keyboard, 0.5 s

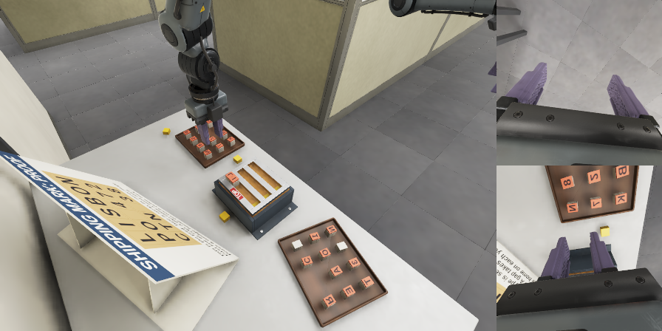R -109 446 515, 0 100 0, 76 0 65, 34. L 665 344 607, 0 100 0, 50 0 87, 94. Camera 561, -1 74 67, 100 2 0

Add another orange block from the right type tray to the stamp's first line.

R> a59 f33 w116
